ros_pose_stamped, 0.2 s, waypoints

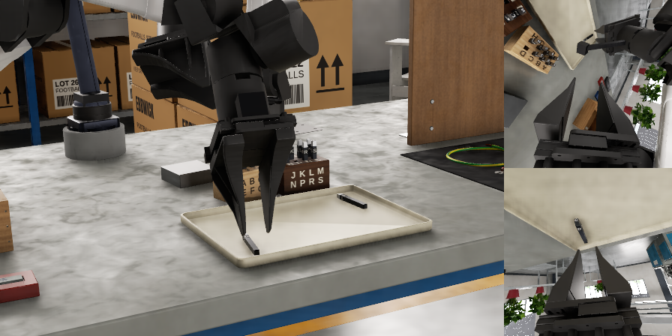R 555 -30 36, 56 -17 -81, 30 95 1, 25. L 345 36 146, 72 -38 -58, 35 -52 78, 40. Camera 1297 -476 330, -83 50 -26, 52 85 -3
right_pose: {position: {x: 0.5552, y: -0.0300, z: 0.0361}, orientation: {x: 0.146, y: 0.940, z: -0.042, w: 0.306}}
right_gripper: {position: 0.0250}
left_pose: {position: {x: 0.3446, y: 0.0358, z: 0.1457}, orientation: {x: 0.821, y: 0.341, z: 0.292, w: 0.353}}
left_gripper: {position: 0.0399}

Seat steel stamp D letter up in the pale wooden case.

right_pose: {position: {x: 0.5531, y: -0.0313, z: 0.0174}, orientation: {x: 0.144, y: 0.941, z: -0.044, w: 0.304}}
left_pose: {position: {x: 0.3447, y: 0.0358, z: 0.1460}, orientation: {x: 0.820, y: 0.342, z: 0.291, w: 0.354}}
left_gripper: {position: 0.0393}
